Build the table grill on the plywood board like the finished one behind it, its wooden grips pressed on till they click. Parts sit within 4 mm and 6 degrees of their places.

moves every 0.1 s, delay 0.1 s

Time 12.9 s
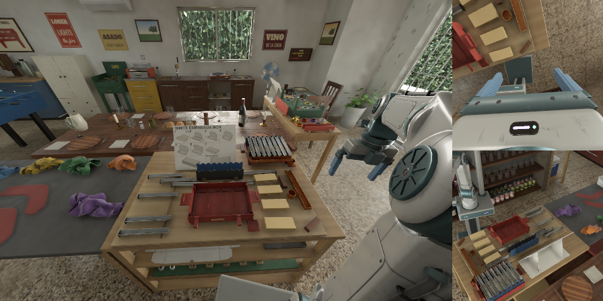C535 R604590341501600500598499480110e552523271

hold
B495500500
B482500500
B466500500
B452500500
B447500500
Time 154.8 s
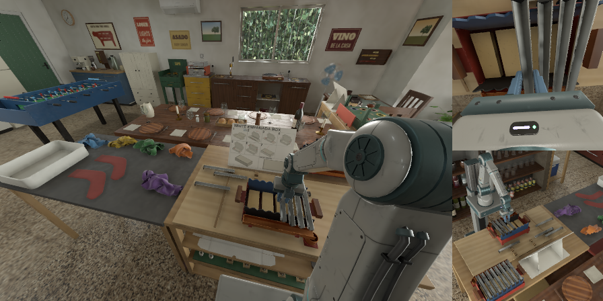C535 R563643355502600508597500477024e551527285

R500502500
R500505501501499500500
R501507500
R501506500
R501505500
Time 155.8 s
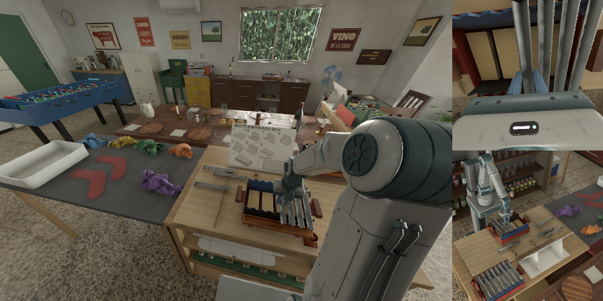C535 R563647355502600509597500478024e552528287

hold
R500499500500500500500
R500500500500500500510
R500500500500500500504
R500499500
R500494500
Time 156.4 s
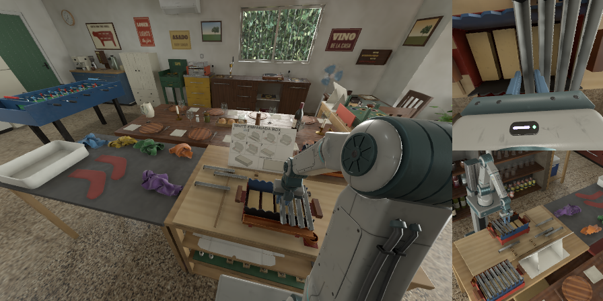C535 R563647355502600509597500477028e552528287

R499488500
R496483502500499500500
R490481505500497500500
R476486514499492500500
R461494522499486500512
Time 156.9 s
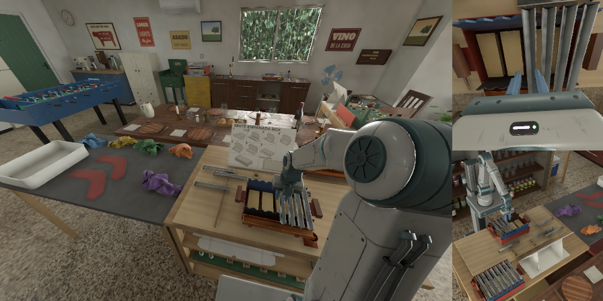C535 R560640357502600509598500480028e550526284

R452502527499479500500
R450505528499473500500
R450506528499470500500e500513531
R451508528498470500500
R451508528498471500500
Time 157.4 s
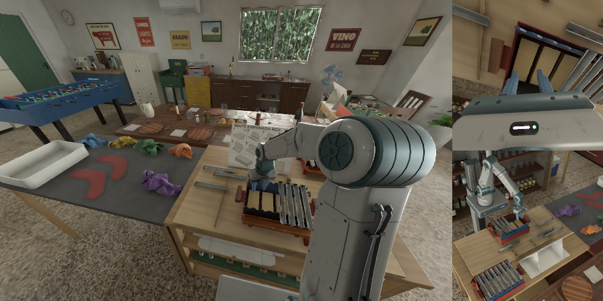C535 R536641371499600506597499523040e548530295

R450508527499470500500
R450508527499470500500
R451508527499470500500
R452509528499470499500
R452509528500470499500
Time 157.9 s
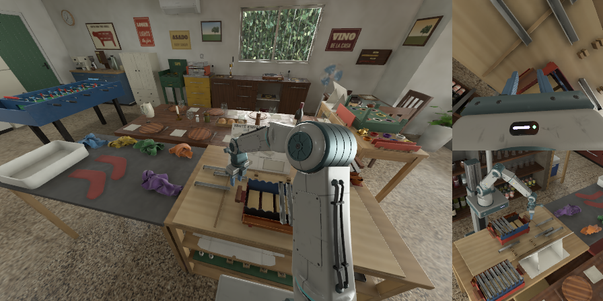C535 R510645386498600502571500570040e544541314

R452510527500471499500
R452511527500472499500
R456513525500476499500
R463515521500482500500
R478518513500489500500
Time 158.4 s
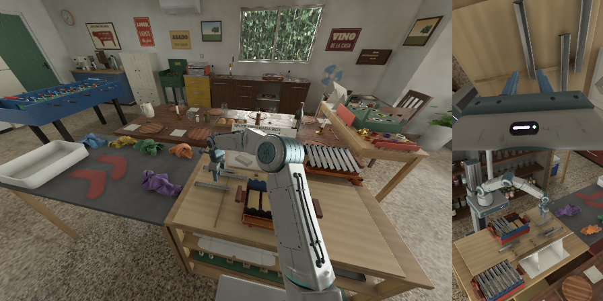C535 R486651400500600500530500595040e534558331

R491520506500495500500
R498514501501498500500
R500505500
hold
hold
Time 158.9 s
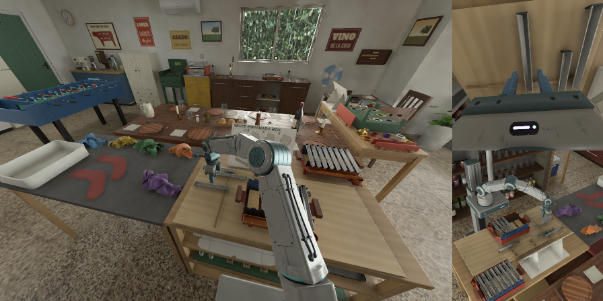C535 R482658402500600500523500597040e529566336

R502512499
R504523498
R504529498
R501527499
R500521499
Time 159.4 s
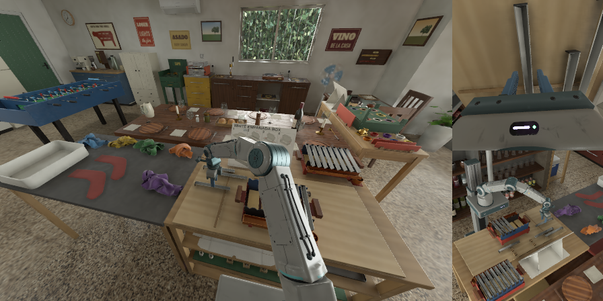C535 R483667402500600500523500597040e529568337

R500514500
R500506501
R500502500
hold
R501500500500500500471
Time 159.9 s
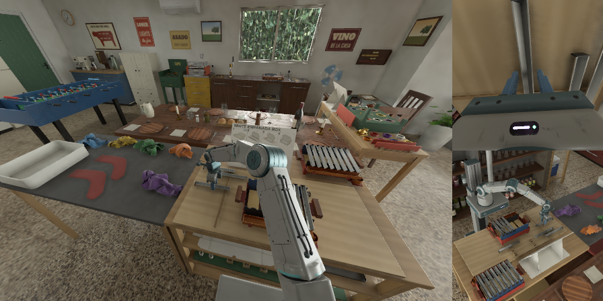C535 R483672402500600500523500597040e529571339

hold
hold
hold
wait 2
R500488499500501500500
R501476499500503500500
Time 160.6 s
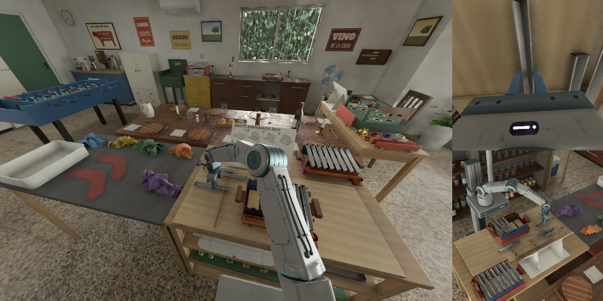C535 R483672402500600500523500597024e529571339

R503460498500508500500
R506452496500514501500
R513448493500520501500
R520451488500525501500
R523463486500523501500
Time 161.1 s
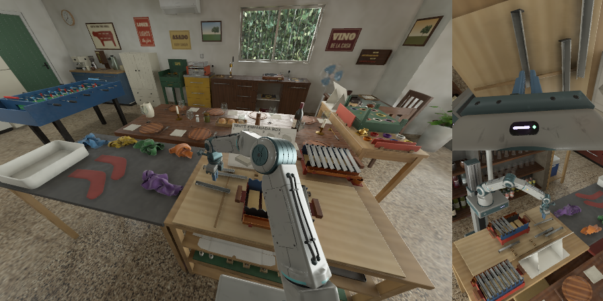C535 R486652400499600501541499591011e531560332

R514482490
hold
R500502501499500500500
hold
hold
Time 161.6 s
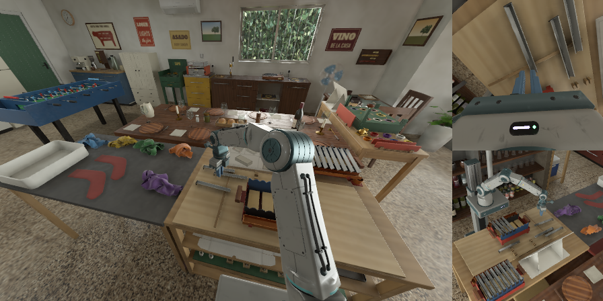C535 R492643396498600501559500581011e535552325

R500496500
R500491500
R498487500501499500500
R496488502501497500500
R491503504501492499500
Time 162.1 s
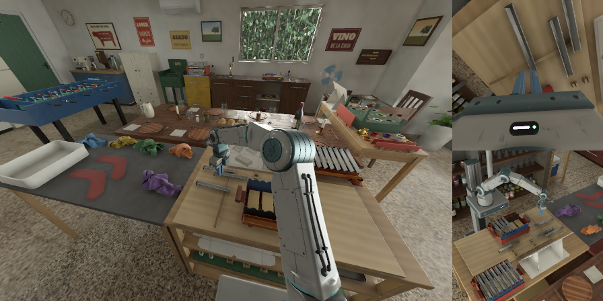C535 R492640396498600502558500581011e535551324

R487525506502486499529
R485538507502484499500
R487538507502485499500
R490532505502488500500
R494525503502492500500
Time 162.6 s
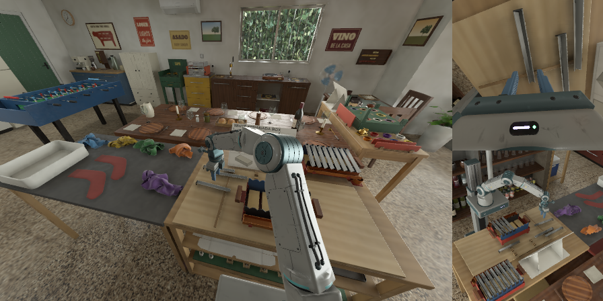C535 R486651399499600504539497592040e531558330

R498516501
R500507500501499500500
R500501500
hold
hold
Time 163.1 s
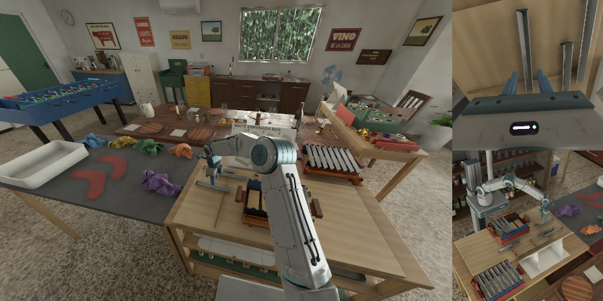C535 R484658400499600506532495594040e530561332

R500508501498500500500
R500520502496499500500
R499529502496499500500
R499529501497500500500
R499523499
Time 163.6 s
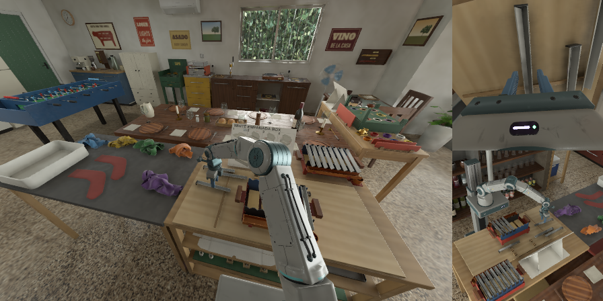C535 R484667401499600501532499595040e529566336

R500518500
R500511500
R501504500
hold
R501499500500500500471
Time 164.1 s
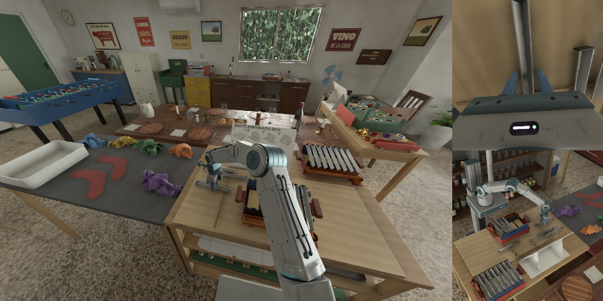C535 R484674401499600500532500595040e528571338

hold
hold
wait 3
R500489500500501500500
R501477499500503500500
R503461498500507501500
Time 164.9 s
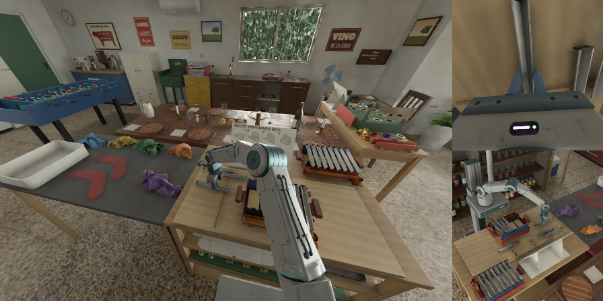C535 R484672401499600500532500595024e529570338

R506452496500512501500
R512448493500519501500
R519450488500523501500
R528457483501525501500
R535465479501525501500
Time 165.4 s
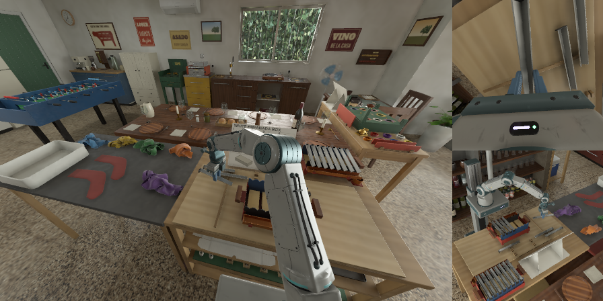C535 R489649398498600501556500583024e532555328

R541476475500526501500
R545485474500526500500
R547494472500525500500
R547499471501525500500
R548501471501525500500
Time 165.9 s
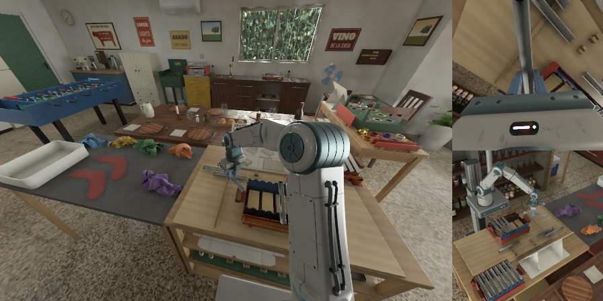C535 R510638385498600504587500550024e540539310

R548501472501525500500
R548501472501525500500
R547501472501526500500
R547501471501525500500
R546502472500522500500
